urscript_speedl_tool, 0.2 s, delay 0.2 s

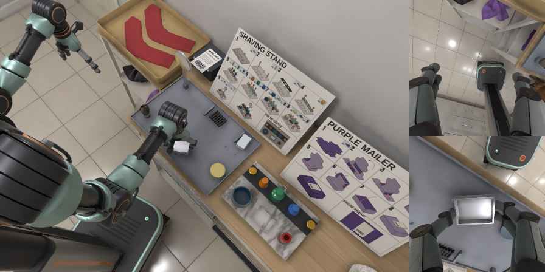R -99 981 411, 0 100 1, -98 0 21, 64, tips 0 -45 145, 12 36 147, -12 36 147. L -469 844 692, 0 100 0, 88 0 -47, 126, tips 0 75 145, 12 -74 147, -12 -74 147. Base. Camera 1032, 0 91 41, 100 0 0

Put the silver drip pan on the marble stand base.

speedl(in_tool([0.126, -0.249, -0.047, 0.02, -0.01, 0.41]), a=5) # right
rq_move(156) # right
set_thumb([0.000, 0.000, 0.000]) # right
set_index([0.000, 0.000, 0.000]) # right
set_middle([0.000, 0.000, 0.000]) # right
speedl(in_tool([0.000, 0.004, -0.001, 0.00, 0.00, 0.00]), a=5) # left
rq_move(0) # left
set_thumb([0.000, 0.000, 0.000]) # left
set_index([0.000, 0.000, 0.000]) # left
set_middle([0.000, 0.000, 0.000]) # left
set_base([0.000, 0.000, 0.00])
